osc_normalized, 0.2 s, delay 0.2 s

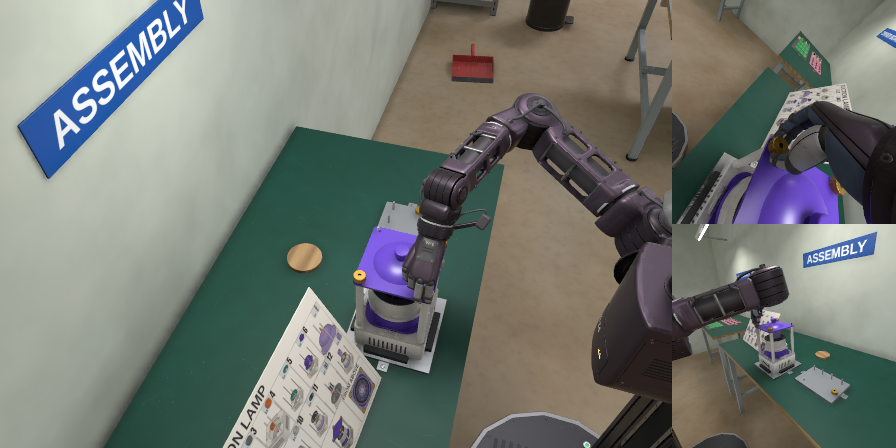R 431 -10 255, 0 -1 -100, 10 99 -1, 18, tips 12 24 104, 20 55 105, 5 54 105, -8 34 53, -18 33 48. Base. Camera 371 609 1124, 24 -62 -74, -95 -32 -3

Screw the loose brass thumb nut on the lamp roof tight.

[-0.001, 0.002, -0.002, -0.004, -0.001, -0.566, 0.93, 0.000, 0.000, 0.000, 0.000, 0.000, 0.000, 0.000, 0.000, 0.000, 0.000, 0.000, 0.000, 0.001, 0.006, -0.005, 0.000, 0.000, 0.000]
